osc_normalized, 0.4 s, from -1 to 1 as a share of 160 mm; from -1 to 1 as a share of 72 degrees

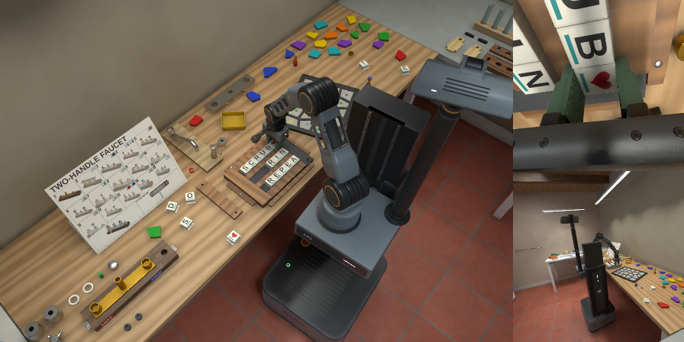R -92 -383 31, 0 0 -100, -10 -99 0, 33. Base. Camera 832 238 1419, -45 -35 -82, -60 80 -1

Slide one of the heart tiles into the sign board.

[0.054, -0.005, -0.002, 0.004, -0.005, 0.000, 0.04, 0.000, 0.000, 0.000]
